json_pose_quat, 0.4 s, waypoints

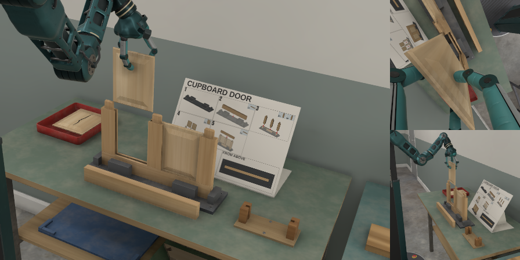R 154 477 388, 3 0 -100, -96 -27 -3, 46, tips 0 -44 153, 5 3 150, -38 22 152. Base. Camera 566 -855 905, -14 88 -46, 98 19 7
{"arm": {"position": [0.154, 0.477, 0.388], "rotation": [0.010, -0.796, 0.606, -0.010], "gripper": 0.046, "thumb": [0.000, -0.044, 0.153], "index": [0.005, 0.003, 0.150], "middle": [-0.038, 0.022, 0.152]}, "base": [0.000, 0.000, 0.000]}

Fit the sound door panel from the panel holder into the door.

{"arm": {"position": [0.154, 0.476, 0.247], "rotation": [0.018, -0.796, 0.606, -0.006], "gripper": 0.031, "thumb": [0.000, -0.040, 0.152], "index": [-0.006, -0.003, 0.142], "middle": [-0.033, 0.019, 0.151]}}
